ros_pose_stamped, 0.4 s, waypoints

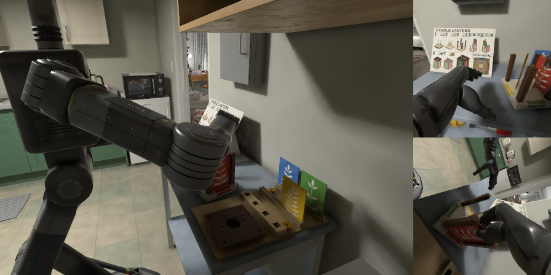R 445 -89 157, 36 15 -92, -27 96 5, 3, tips 16 38 125, 25 57 125, 7 56 126, -10 43 56, -22 42 51. L 339 155 111, 46 -52 -71, -88 -39 -29, 96, tips 15 12 123, 21 -106 124, 4 -106 125, -13 -107 122, -28 -104 102. Base. Camera 94 -794 540, 38 86 -35, 91 -42 -2
right_pose: {position: {x: 0.4445, y: -0.0888, z: 0.1574}, orientation: {x: -0.129, y: 0.971, z: 0.050, w: 0.193}}
right_gripper: {position: 0.0032}
right_thumb: {thumb_x: 0.0156, thumb_y: 0.0382, thumb_z: 0.1249}
right_index: {index_x: 0.0246, index_y: 0.0570, index_z: 0.1255}
right_middle: {middle_x: 0.0071, middle_y: 0.0557, middle_z: 0.1260}
right_ring: {ring_x: -0.0099, ring_y: 0.0431, ring_z: 0.0557}
right_little: {little_x: -0.0219, little_y: 0.0422, little_z: 0.0506}
left_pose: {position: {x: 0.3392, y: 0.1546, z: 0.1109}, orientation: {x: 0.747, y: -0.547, z: 0.370, w: 0.080}}
left_gripper: {position: 0.0960}
left_thumb: {thumb_x: 0.0150, thumb_y: 0.0120, thumb_z: 0.1231}
left_index: {index_x: 0.0211, index_y: -0.1056, index_z: 0.1242}
left_middle: {middle_x: 0.0040, middle_y: -0.1062, middle_z: 0.1253}
left_ring: {ring_x: -0.0126, ring_y: -0.1069, ring_z: 0.1215}
left_little: {little_x: -0.0281, little_y: -0.1044, little_z: 0.1022}
base: {forward: 0.0000, left: 0.0000, turn_left: 0.000}

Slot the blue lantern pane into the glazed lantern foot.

right_gripper: {position: 0.0154}
right_thumb: {thumb_x: 0.0156, thumb_y: 0.0312, thumb_z: 0.1249}
right_index: {index_x: 0.0236, index_y: 0.0617, index_z: 0.1254}
right_middle: {middle_x: 0.0062, middle_y: 0.0624, middle_z: 0.1249}
right_ring: {ring_x: -0.0098, ring_y: 0.0412, ring_z: 0.0607}
right_little: {little_x: -0.0221, little_y: 0.0404, little_z: 0.0553}
left_pose: {position: {x: 0.3394, y: 0.1545, z: 0.1109}, orientation: {x: 0.747, y: -0.547, z: 0.370, w: 0.080}}
base: {forward: 0.0001, left: 0.0002, turn_left: 0.000}
